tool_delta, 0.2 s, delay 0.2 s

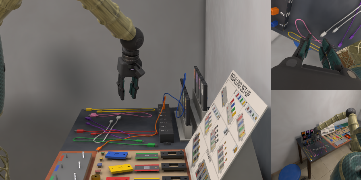R -43 414 1690, -11 94 32, -95 -1 -31, 34. Base. Camera 521, -1 23 97, 100 3 0

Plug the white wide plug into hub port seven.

R503522500513482529549 B500500500
